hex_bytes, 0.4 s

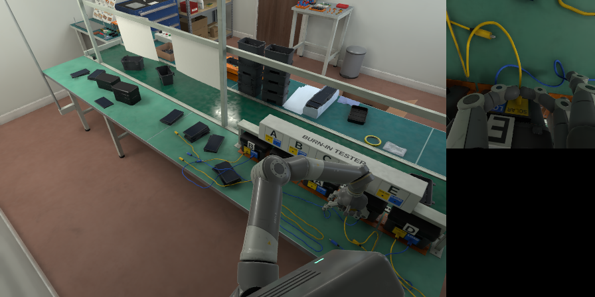R 536 1068 719, 15 98 8, -79 7 61, 0, tips 0 -14 159, 30 98 175, 0 8 161, -30 97 175. Base. Camera 1868, -2 68 74, 100 3 0

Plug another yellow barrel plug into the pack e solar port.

820800801800800800FFC800800800800800800800800800800800800800800800
